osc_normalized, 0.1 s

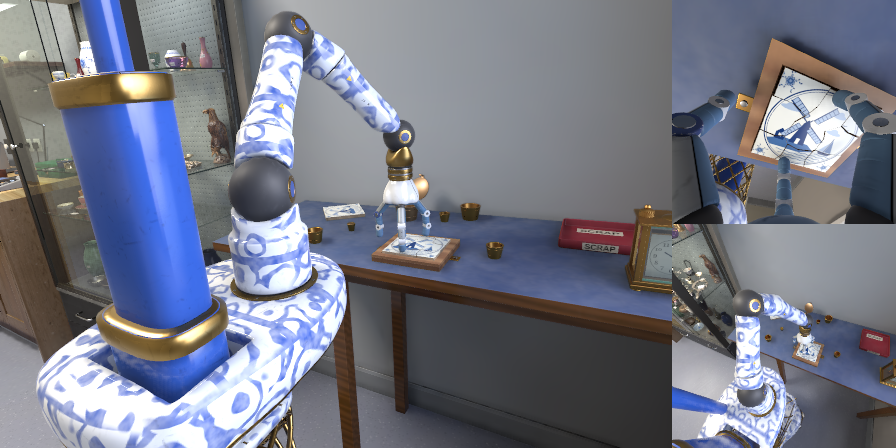R 455 -82 39, 0 0 -100, -12 -99 0, 120, tips 0 -68 147, 59 34 146, -59 34 147. Base. Camera -442 -474 399, 79 52 -31, 53 -85 -8

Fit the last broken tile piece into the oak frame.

[0.000, 0.000, 0.031, 0.000, 0.000, 0.000, -0.69, 0.000, 0.000, 0.000, 0.000, 0.000, 0.000, 0.000, 0.000, 0.000, 0.000, 0.000, 0.000]
